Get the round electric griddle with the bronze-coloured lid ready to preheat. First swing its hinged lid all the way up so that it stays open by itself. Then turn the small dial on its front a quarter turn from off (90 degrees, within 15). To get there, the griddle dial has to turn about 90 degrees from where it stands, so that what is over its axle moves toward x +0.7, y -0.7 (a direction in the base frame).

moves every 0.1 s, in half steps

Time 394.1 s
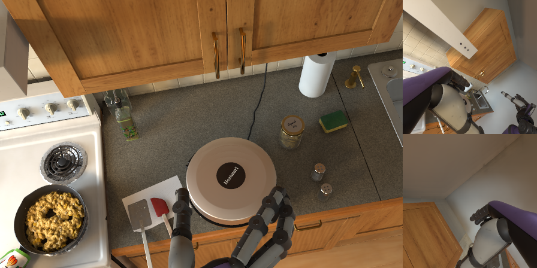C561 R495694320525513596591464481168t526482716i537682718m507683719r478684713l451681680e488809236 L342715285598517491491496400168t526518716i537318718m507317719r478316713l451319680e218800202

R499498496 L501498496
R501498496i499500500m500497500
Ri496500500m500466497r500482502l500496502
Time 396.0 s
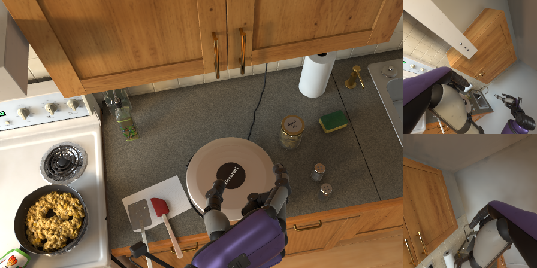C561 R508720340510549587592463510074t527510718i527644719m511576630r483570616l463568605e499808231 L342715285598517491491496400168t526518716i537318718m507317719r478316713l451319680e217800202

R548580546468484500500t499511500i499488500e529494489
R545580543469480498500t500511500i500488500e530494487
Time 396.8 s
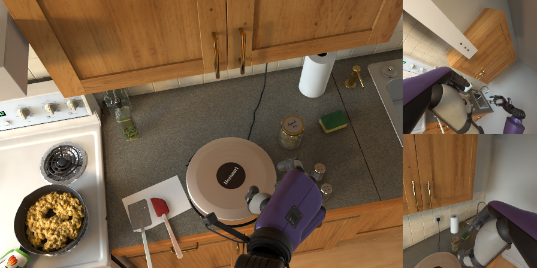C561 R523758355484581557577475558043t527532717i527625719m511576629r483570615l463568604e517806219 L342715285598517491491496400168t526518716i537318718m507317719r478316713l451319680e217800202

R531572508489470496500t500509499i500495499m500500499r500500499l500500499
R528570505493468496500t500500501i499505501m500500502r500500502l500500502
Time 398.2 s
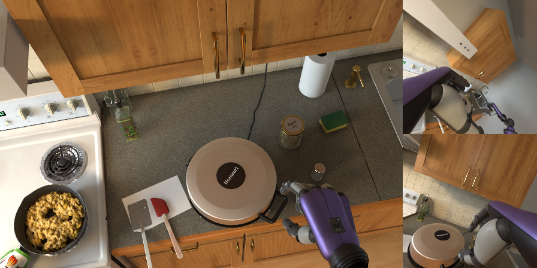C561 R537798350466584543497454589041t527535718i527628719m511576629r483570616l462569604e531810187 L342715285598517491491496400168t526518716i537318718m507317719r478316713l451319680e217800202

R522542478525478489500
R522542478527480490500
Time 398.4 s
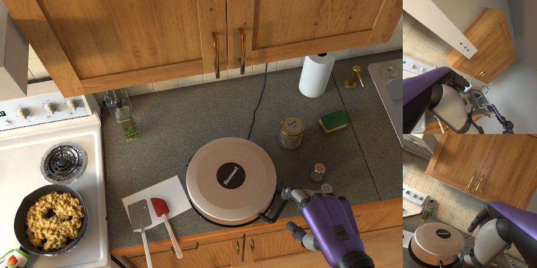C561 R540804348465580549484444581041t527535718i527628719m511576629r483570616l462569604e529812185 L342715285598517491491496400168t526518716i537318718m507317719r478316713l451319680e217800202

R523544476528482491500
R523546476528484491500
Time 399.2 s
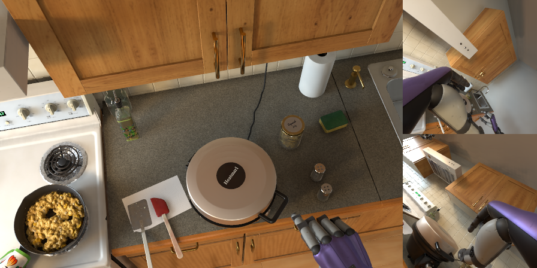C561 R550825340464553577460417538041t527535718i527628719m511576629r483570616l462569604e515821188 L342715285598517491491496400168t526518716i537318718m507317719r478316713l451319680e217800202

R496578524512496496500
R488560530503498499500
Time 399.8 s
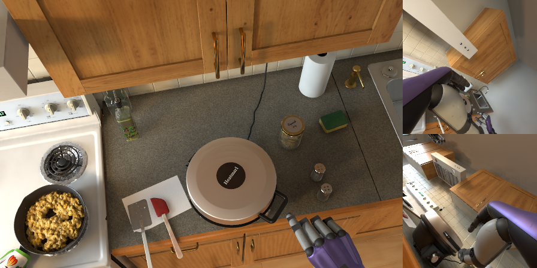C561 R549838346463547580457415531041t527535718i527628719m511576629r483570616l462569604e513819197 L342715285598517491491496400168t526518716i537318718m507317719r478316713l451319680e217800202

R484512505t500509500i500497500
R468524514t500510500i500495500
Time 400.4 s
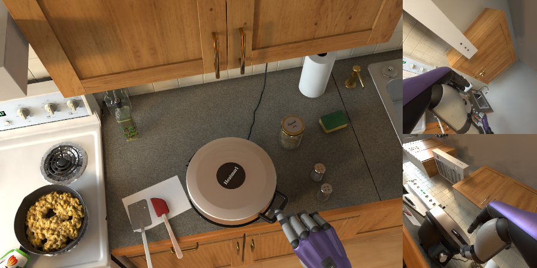C561 R540846354464549579458415533023t526549718i526622720m511576629r483570616l462569604e508820201 L342715285598517491491496400168t526518716i537318718m507317719r478316713l451319680e217800202

R484518528t501506500i500494500
R489514521t501505500i500494500
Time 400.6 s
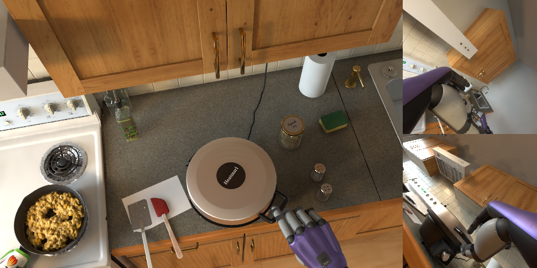C561 R538849358464549579458416533018t526553718i526619720m511576629r483570616l462569604e508819204 L342715285598517491491496400168t526518716i537318718m507317719r478316713l451319680e217800202

R494504511t500505500i500494500
Rt500505500i500494500
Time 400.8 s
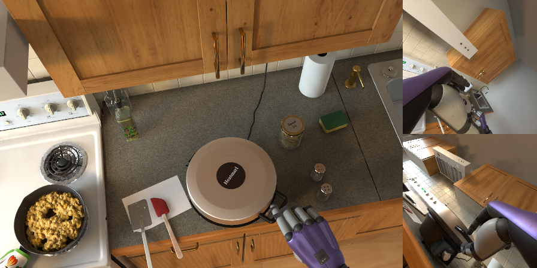C561 R537850360464549579458415533013t527556718i527615720m511576629r483570616l462569604e508818206 L342715285598517491491496400168t526518716i537318718m507317719r478316713l451319680e217800202

R499496496t500505500i501494500
Rt500505500i501493500m499500501
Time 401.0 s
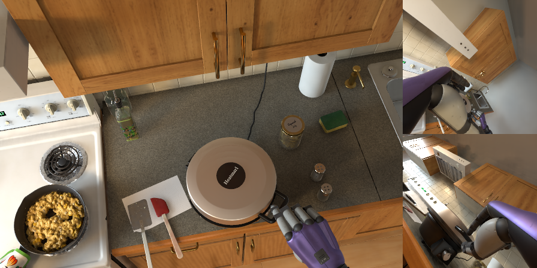C561 R538849359464549579458416533008t527559718i527612720m511576629r483570616l462569604e507819206 L342715285598517491491496400168t526518716i537318718m507317719r478316713l451319680e217800202

Rt500505500i501493500
Rt500505500i501494500
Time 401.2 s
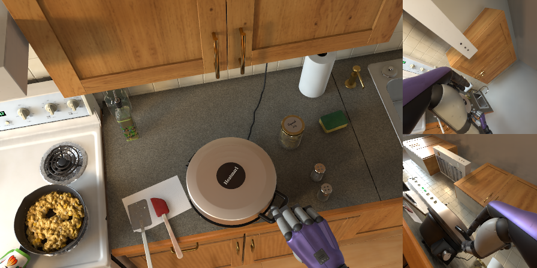C561 R537850359465550579457416534003t527563718i528607720m510576630r483570616l462569604e507819206 L342715285598517491491496400168t526518716i537318718m507317719r478316713l451319680e217800202

Rt500505500i501494500
Rt500505500i501494500
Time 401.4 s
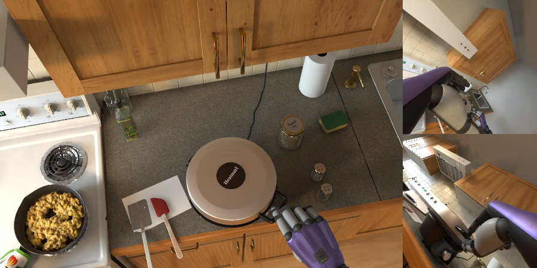C561 R537850359465550579457416534000t527565718i529604720m510576630r483570616l462569604e507819206 L342715285598517491491496400168t526518716i537318718m507317719r478316713l451319680e217800202

Rt500502499i500498499
Rt500508497i500492497m500500498r500500498l501500498
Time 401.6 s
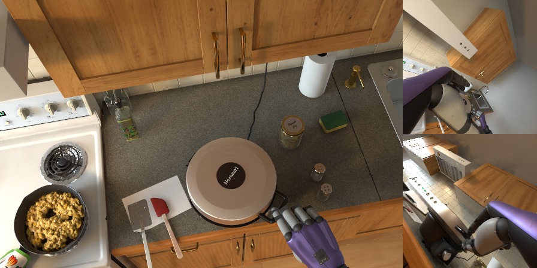C561 R538850359465549579458416533000t527565719i529603721m510576630r483570616l462569604e507819206 L342715285598517491491496400168t526518716i537318718m507317719r478316713l451319680e217800202

Rt501515495i501486495m500499494r500500495l501501495
Rt501519494i502482494r500500495
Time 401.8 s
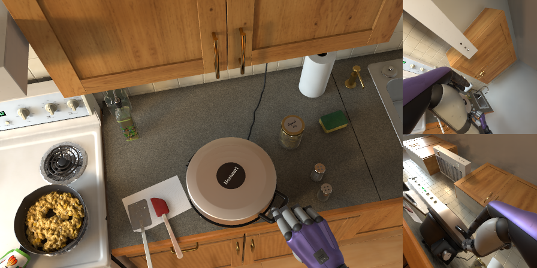C561 R537850359465549579458416533000t527566718i528602720m510576628r483570613l463569602e507819206 L342715285598517491491496400168t526518716i537318718m507317719r478316713l451319680e217800202

Rm501500494r500500495l501501496
Rm501500494r500500495l501501496
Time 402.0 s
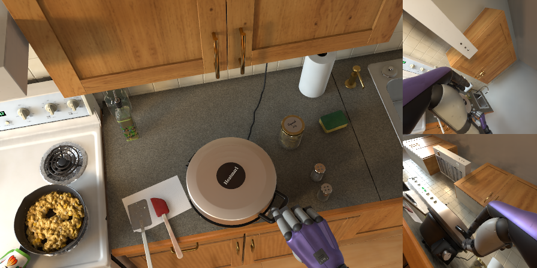C561 R537850359465549579458416533000t526567718i528602720m510575625r483570611l463570600e507819206 L342715285598517491491496400168t526518716i537318718m507317719r478316713l451319680e217800202

Rt502518494m501500494r500501495l501501496
Rm500500495r500501495l501501496
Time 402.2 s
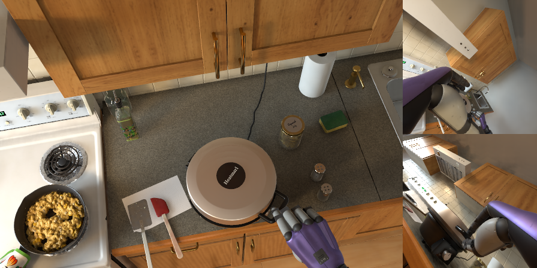C561 R537850359465550579458416534000t526567718i528602720m511576620r483571607l463570596e507819206 L342715285598517491491496400168t526518716i537318718m507317719r478316713l451319680e217800202

R501492496m500500495r499501495l500501496
R499474497m500500495r499501495l500501496
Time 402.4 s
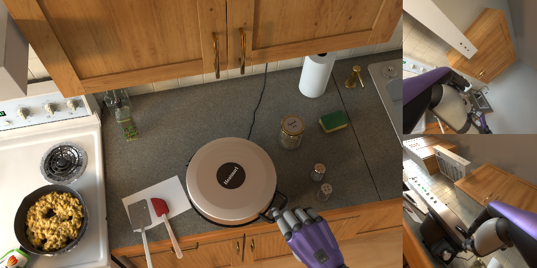C561 R537850359465550579458416534000t527567718i528602719m511576617r483571604l463571594e507819206 L342715285598517491491496400168t526518716i537318718m507317719r478316713l451319680e217800202

R496450501m500500495r499501496l500501496
R491428503501500498500m500501495r500502497l500501497
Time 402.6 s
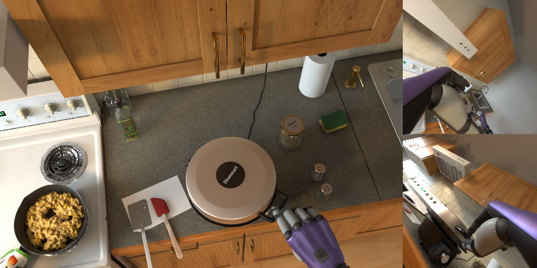C561 R537846360465550579458416534000t527566718i528601719m511576614r483571601l462572591e507820205 L342715286598517491491496400168t526518716i537318718m507317719r478316713l451319680e217800202

R487416508
R481408513501500498500m500502497r499502498
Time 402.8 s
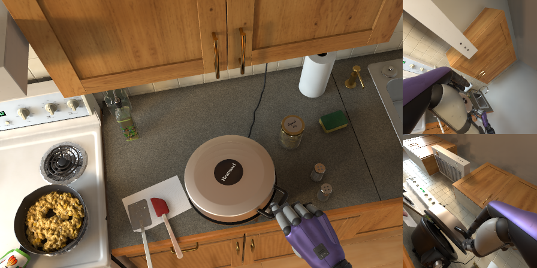C561 R535838361465551579457417535000t526566718i528601719m511577611r483573599l462573590e506820203 L342715285598517491491496400168t526518716i537318718m507317719r478316713l451319680e217800202

R476402515
R470398519503498499500r499503498
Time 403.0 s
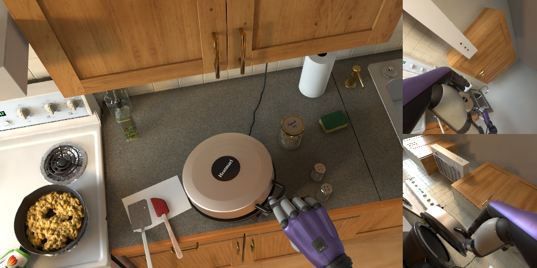C561 R533828363466553578455418536000t526567718i529601719m512578610r482573599l462573589e506821203 L342715285598517491491496400168t526518716i537318718m507317719r478316713l451319680e217800202

R467398523
R461400527504500501500
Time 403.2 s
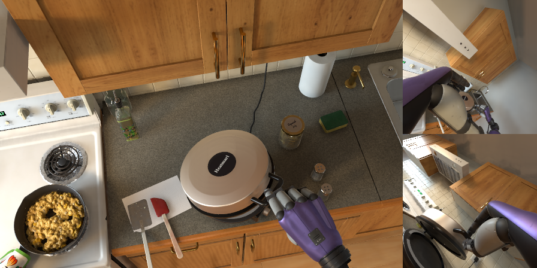C561 R530820365466554577454419536000t526567718i529600719m512578610r482575598l462573589e506820204 L342715285598517491491496400168t526518716i537318718m507317719r478316713l451319680e218800202

R456404530504500501500
R453408533504500499500
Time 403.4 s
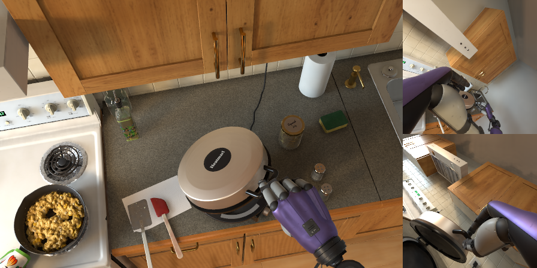C561 R524808370466555577454419537000t526567718i529600719m512578609r482575598l461573589e506819207 L342715285598517491491496400168t526518716i537318718m507317719r478316713l451319680e217800202

R448412535504500499500
R445414538
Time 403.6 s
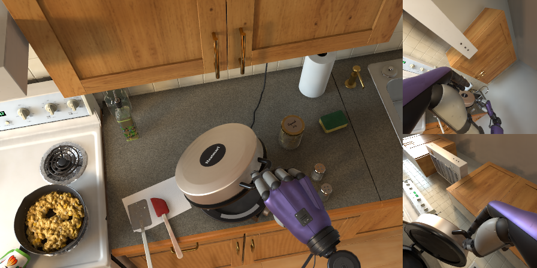C561 R518799374467555576453420537000t527567718i529599719m512578609r482575598l461573589e506818210 L342715285598517491491496400168t526518716i537318718m507317719r478316713l451319680e217800202

R442418542504502499500
R437424544503502499500
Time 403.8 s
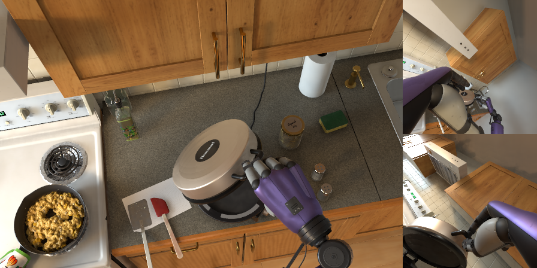C561 R512791379467556576452421538000t527567717i529598718m512578609r482575598l461573589e505816214 L342715285598517491491496400168t526518716i537318718m507317719r478316713l451319680e217800202

R433428547
R431434548504500499500
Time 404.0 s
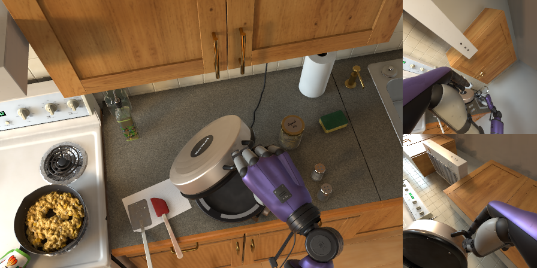C561 R504784385467557575452421539000t527567717i529597718m512578609r482575598l461573589e504814219 L342715285598517491491496400168t526518716i537318718m507317719r478316713l451319680e217800202

R430440550
R428446552504502499500t501518494i501489496
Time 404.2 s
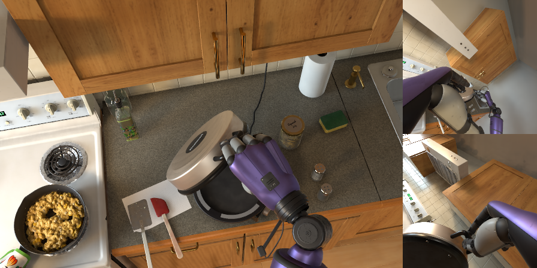C561 R496779391468558575451422539000t527568717i529596718m512578609r482575598l461573589e502811224 L342715285598517491491496400168t526518716i537318718m507317719r478316713l451319680e217800202

R423450554
R420456555504502499500
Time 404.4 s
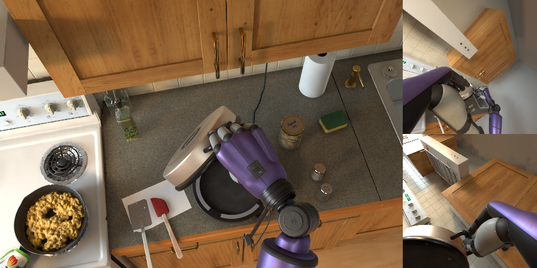C561 R488774397468558575450423539000t527568717i529596718m512578609r482575598l461573589e500809229 L342715285598517491491496400168t526518716i537318718m507317719r478316713l451319680e217800202

R420462555
R418468555
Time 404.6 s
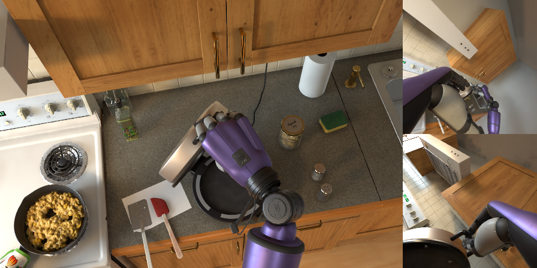C561 R479772404469559574450423539000t527569717i529595717m512578609r482575598l461573589e496806235 L342715286598517491491496400168t526518716i537318718m507317719r478316713l451319680e217800202

R418474557
R418480555
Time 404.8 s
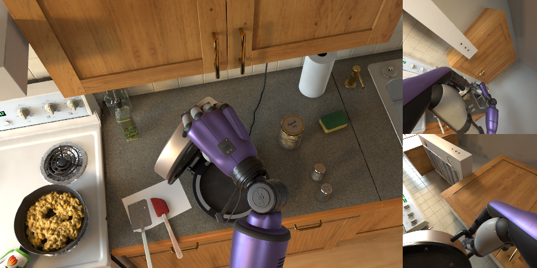C561 R472770409468559575450423539000t527569717i529595717m512578609r482575598l461573589e491804240 L342715286598517491491496400168t526518716i537318718m507317719r478316713l451319680e217800202

R421486553
R427490547i501493498
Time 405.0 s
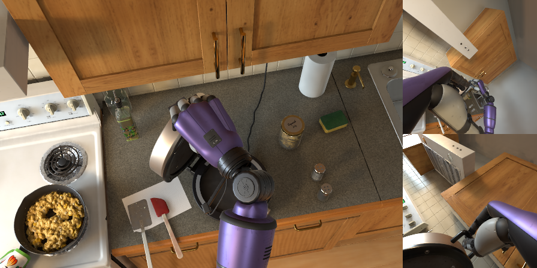C561 R461770418468558575450423539000t527569717i529594717m512578609r482575598l461573589e486802244 L342715286598517491491496400168t526518716i537318718m507317719r478316713l451319680e217800202

R435494541
R446496535
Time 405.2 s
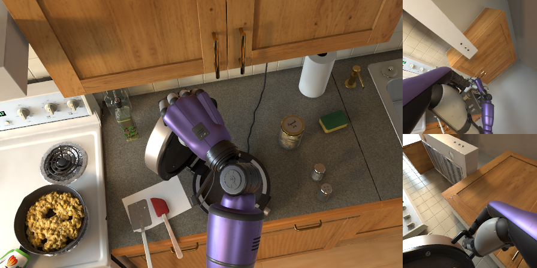C561 R454770423468558575450423539000t527569717i529593717m512578609r482575598l461573589e482800248 L342715286598517491491496400168t526518716i537318718m507317719r478316713l451319680e217800202

R454498529
R465496522
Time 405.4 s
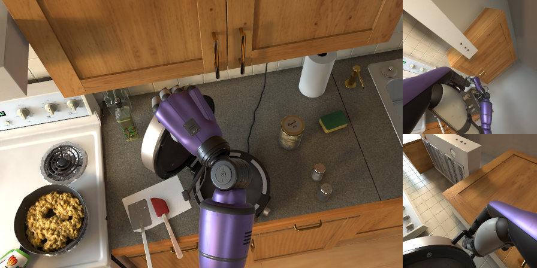C561 R449771427468558575450422539000t528569717i529593717m512578609r482575598l461573589e479799250 L342715286598517491491496400168t526518716i537318718m507317719r478316713l451319680e217800202

R471496516
R485492506t500517494
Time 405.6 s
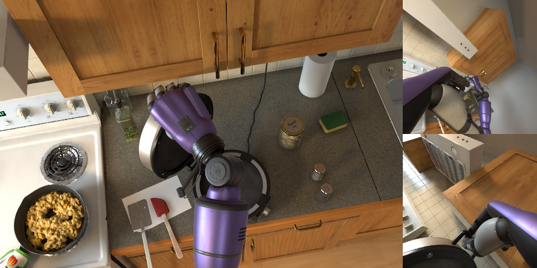C561 R446772429469557576450422538000t528569717i529593717m512578609r482575598l461573589e477798251 L342715286598517491491496400168t526518716i537318718m507317719r478316713l451319680e217800202

hold
hold
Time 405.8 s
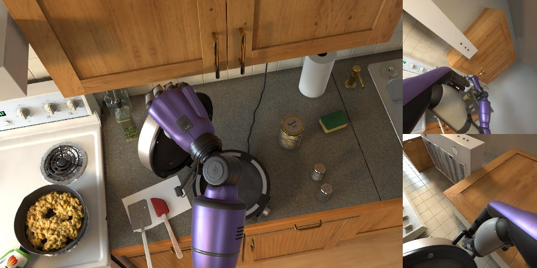C561 R445772430469557576450422538000t528569717i529593717m512578609r482575598l461573589e476798251 L342715286598517491491496400168t526518716i537318718m507317719r478316713l451319680e217800202

R500488494t499494500i499504500m499497499r500498501l501499502
Rt499495499
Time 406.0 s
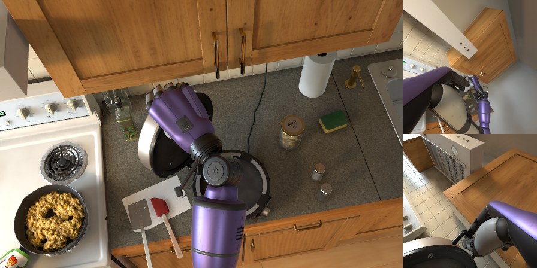C561 R445772430469557576451422538000t528569717i529593717m512578609r482575598l461573589e476798251 L342715286598517491491496400168t526518716i537318718m507317719r478316713l451319680e217800202

Rt499496499m498497500r500498500
R501502496t499499499i500504500m499498501r500498500l502499502
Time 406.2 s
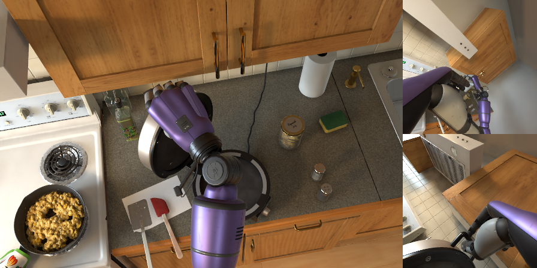C561 R445771430469556576451422538000t527561717i529596717m511575609r482573599l462572591e476798252 L342715285598517491491496400168t526518716i537318718m507317719r478316713l451319680e217800202

Rt499503499i499504500m499498501r500498500
Rt499507499m499498501r500498501l502499501
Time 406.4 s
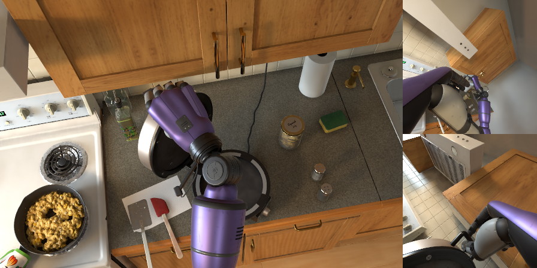C561 R445771430469557576451422538000t527561717i529597717m510574609r483572600l462571591e476798252 L342715285598517491491496400168t526518716i537318718m507317719r478316713l451319680e217800202

Rt499507500i499504500m499498501r500498501l502499501
Ri499504500m500498501r500498501l502499501
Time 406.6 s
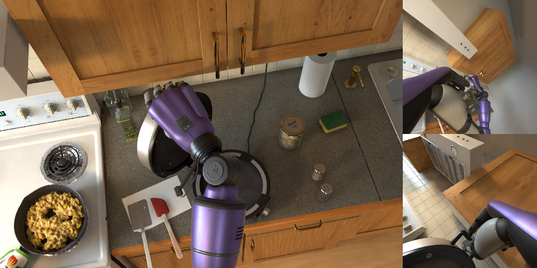C561 R445772430469557576451422538000t526564717i528601717m510573610r483570601l463570592e476798252 L342715285598517491491496400168t526518716i537318718m507317719r478316713l451319680e217800202

Rt500506500i499504500m500498501r500498501l502499501
Rt501505499i499504500r500498500l502499501
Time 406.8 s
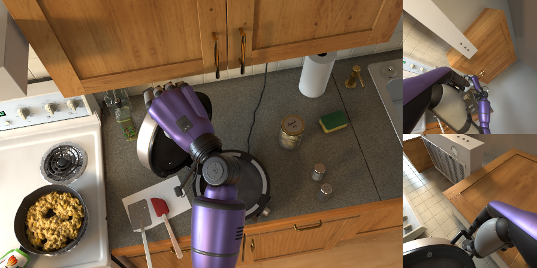C561 R445772430469557576451422538000t526566717i528604717m510571611r483569602l463570593e476798252 L342715285598517491491496400168t526518716i537318718m507317719r478316713l451319680e217800202

Rt502504499i500504500m500499501r499498501l502499501
Rt502502498i500504500r499498501l502499501
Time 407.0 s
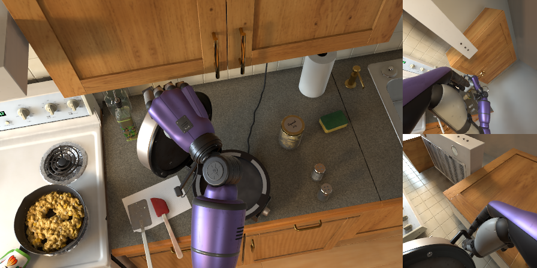C561 R445772430469557576451422538000t527566717i527606717m510571611r483568602l464569593e476798252 L342715285598517491491496400168t526518716i537318718m507317719r478316713l451319680e217800202

R502494494t501499498i499504500l502499501
R504492487t499497498r500499500l502499501
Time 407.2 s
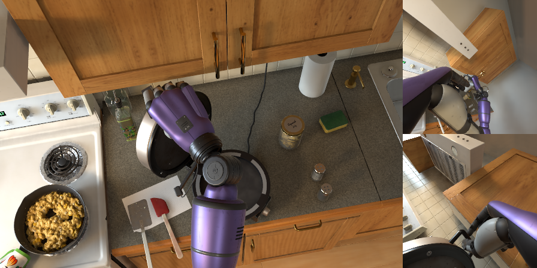C561 R445772430469557576451422538000t528567716i527609717m510570612r483567603l464568594e476798252 L342715285598517491491496400168t526518716i537318718m507317719r478316713l451319680e217800202

R508490482t498495499i500501499l502499501
R509486480t498497501i502501500
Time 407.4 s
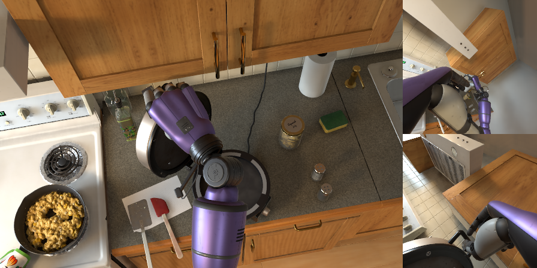C561 R446771429469557576451422538000t528565715i527611717m510570612r483567603l464567594e476799251 L342715285598517491491496400168t526518716i537318718m507317719r478316713l451319680e217800202

R507482479t499499502i502501501
R508474471i502500501e496486513
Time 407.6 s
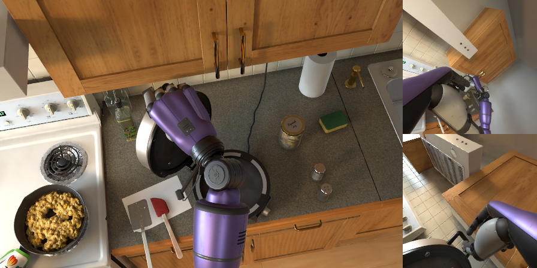C561 R447769426469557577451422538003t526562716i529611717m510570612r483566603l464567594e477800250 L342715285598517491491496400168t526518716i537318718m507317719r478316713l451319680e217800202

R510464463t500500501i502500501e501490511
R515456456i502501501e508490507
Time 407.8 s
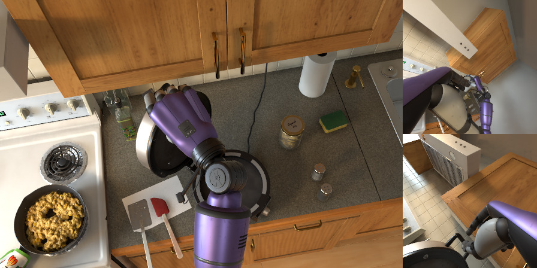C561 R448765423469556577451422538002t526563717i530611718m510570612r483566604l464567594e478801248 L342715286598517491491496400168t526518716i537318718m507317719r478316713l451319680e217800202

R518456453i502502501e513490506
R517462461i502501501e509488511
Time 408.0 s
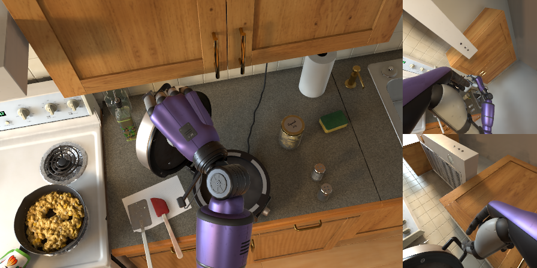C561 R449761418470556577451422538003t526562717i531612719m510570612r483566604l464567594e480802246 L342715285598517491491496400168t526518716i537318718m507317719r478316713l451319680e217800202

R511474474
R504488487i502500500
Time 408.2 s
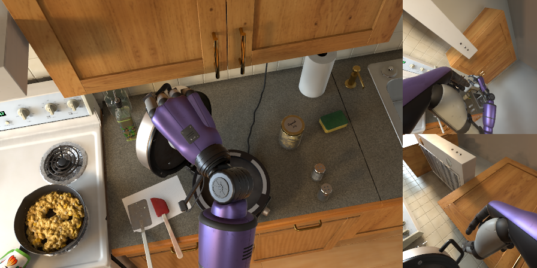C561 R451758415470556577451422538003t526562717i532613719m510570612r483566604l464567594e481803245 L342715285598517491491496400168t526518716i537318718m507317719r478316713l451319680e217801202

Ri502500500
Ri502500500
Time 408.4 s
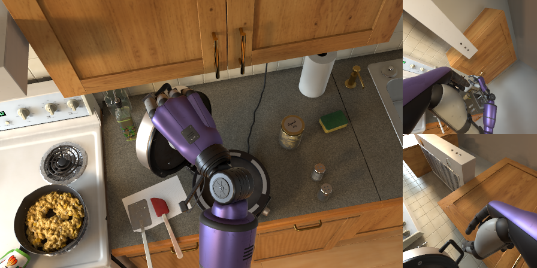C561 R451758414469557576451422538003t526562717i534613719m510570612r483566604l464567594e482803245 L342715285598517491491496400168t526518716i537318718m507317719r478316713l451319680e217800202

Ri502500500
Ri502500500
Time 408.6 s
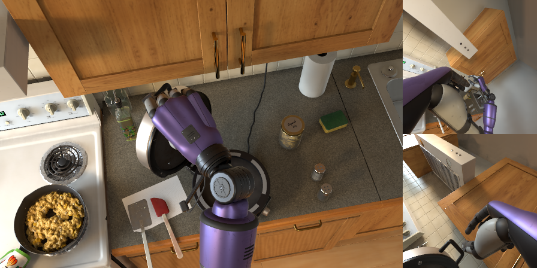C561 R451758414469557576451422538003t526562717i535613719m510570612r483566604l464567594e482802246 L342715285598517491491496400168t526518716i537318718m507317719r478316713l451319680e217800202

Ri502500500
R499496496
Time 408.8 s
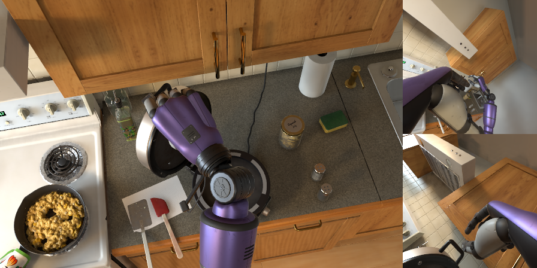C561 R451758414469557576451422538003t526562717i536613719m510570612r483566604l464567594e482802246 L342715285598517491491496400168t526518716i537318718m507317719r478316713l451319680e217800202

R500494494
hold
